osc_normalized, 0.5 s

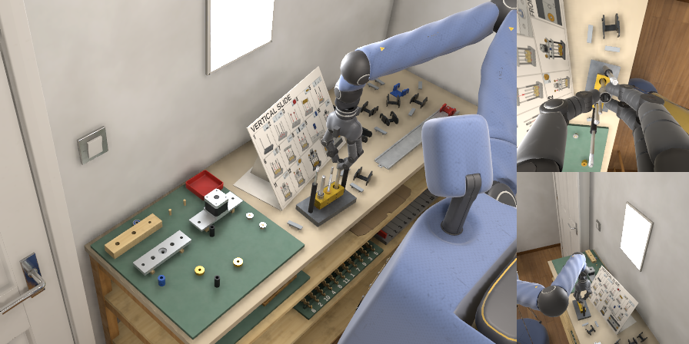R 554 -372 1030, -3 -5 -100, -100 -8 4, 7, tips 0 -15 176, 15 14 178, -15 15 178. Base. Camera -219 916 2334, 47 -56 -68, -73 -69 6

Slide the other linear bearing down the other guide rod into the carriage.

[0.004, -0.001, -0.377, 0.000, 0.000, 0.000, 1.00, 0.000, 0.000, 0.000, 0.000, 0.000, 0.000, 0.000, 0.000, 0.000, 0.000, 0.000, 0.000]
